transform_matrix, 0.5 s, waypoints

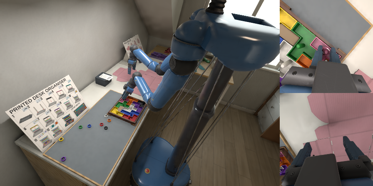R 551 -352 139, 0 0 -100, 0 -100 0, 94. L 469 -45 62, 35 21 -91, 50 -87 -1, 24. Base. Camera 51 830 869, 24 -75 -61, -91 -39 12
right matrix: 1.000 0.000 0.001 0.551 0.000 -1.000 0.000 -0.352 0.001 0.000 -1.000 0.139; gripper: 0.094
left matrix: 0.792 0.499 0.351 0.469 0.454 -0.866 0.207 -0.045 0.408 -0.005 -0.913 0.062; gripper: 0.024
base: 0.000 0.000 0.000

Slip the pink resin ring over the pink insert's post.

right matrix: 1.000 0.000 0.001 0.551 0.000 -1.000 0.000 -0.352 0.001 0.000 -1.000 0.140
left matrix: 0.790 0.505 0.347 0.469 0.462 -0.863 0.205 -0.045 0.403 -0.001 -0.915 0.058; gripper: 0.039
base: 0.000 0.001 0.000
